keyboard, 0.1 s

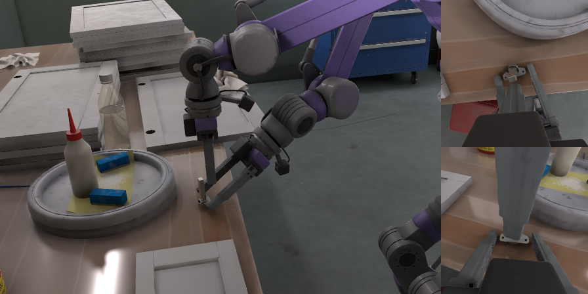R -67 538 908, -77 57 -27, -33 0 94, 58. L -56 493 907, 0 100 0, -8 0 100, 0. Camera 1276, -3 43 90, 100 8 0

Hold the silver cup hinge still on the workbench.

R> f1 s1
